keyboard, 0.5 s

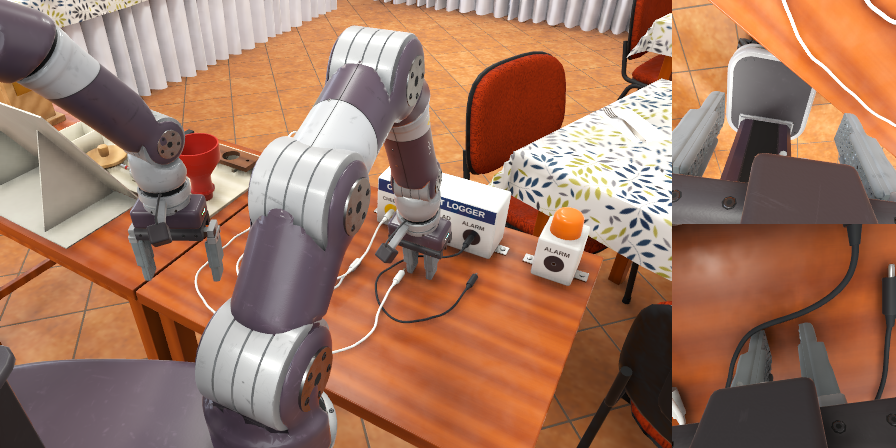R 141 654 759, 13 97 21, 85 0 -52, 26. L -243 550 640, 0 100 0, 100 0 -4, 94. Base. Camera 674, -1 59 81, 100 2 0

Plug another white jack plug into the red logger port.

R> a7 r17 s6
